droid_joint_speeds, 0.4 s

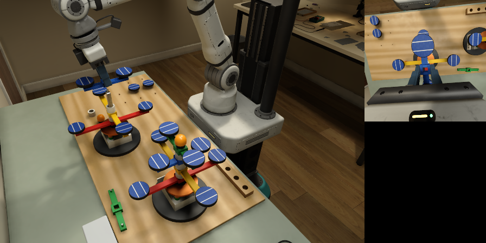R joints -8 19 77 2 96 8, 548 71 1099, -21 0 -98, 0 100 0, 25. Torso joints 384. Camera 708 792 1508, -39 -67 -63, -87 50 0

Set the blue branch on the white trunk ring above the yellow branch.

[0.00, 0.00, 0.16, -0.01, -0.17, 0.02, 1.00, 0.000]
